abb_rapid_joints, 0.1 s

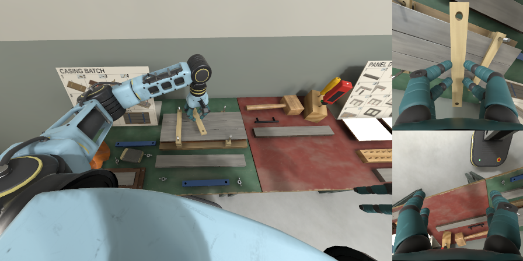R joints 81 121 -62 139 109 -99 -69, 245 -402 291, 0 0 -100, 0 100 0, 112, tips 19 -66 131, 19 66 131, -19 66 131, -19 -66 131. L joints 66 31 -69 95 71 -102 3, 478 119 150, -4 2 -100, -57 82 4, 18, tips 19 18 130, 19 -17 130, -19 -17 130, -19 17 130. Torso joints 732. Base. Head 16 58. Camera 119 18 618, 51 15 -85, 27 -96 0
T_ROB_R: MoveAbsJ [80.9,120.8,-61.7,139.3,108.7,-99.5,-68.8], vmax, fine, tool0;
T_ROB_R: g_MoveTo 111.7;
T_ROB_R: Set_thumb [18.6,-65.9,131.1];
T_ROB_R: Set_index [18.6,65.7,131.2];
T_ROB_R: Set_middle [-18.6,65.7,131.2];
T_ROB_R: Set_ring [-18.6,-65.7,131.2];
T_ROB_L: MoveAbsJ [66.2,31.3,-68.6,94.6,71.4,-101.6,2.9], vmax, fine, tool0;
T_ROB_L: g_MoveTo 18.4;
T_ROB_L: Set_thumb [18.8,17.8,129.7];
T_ROB_L: Set_index [18.6,-16.9,129.5];
T_ROB_L: Set_middle [-18.6,-17.2,129.7];
T_ROB_L: Set_ring [-18.6,17.3,129.7];
Set_torso [732.1];
Set_base [0.0,0.0,0.0];
Set_head [15.9,58.0];

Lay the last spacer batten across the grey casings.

T_ROB_R: MoveAbsJ [81.0,120.9,-61.8,139.2,108.8,-99.4,-69.0], vmax, fine, tool0;
T_ROB_L: MoveAbsJ [69.8,17.3,-71.2,80.5,69.5,-100.7,-5.1], vmax, fine, tool0;
T_ROB_L: g_MoveTo 3.0;
T_ROB_L: Set_thumb [18.9,6.3,125.6];
T_ROB_L: Set_index [18.6,1.0,122.4];
T_ROB_L: Set_middle [-18.6,1.8,121.7];
T_ROB_L: Set_ring [-18.6,-1.9,121.7];
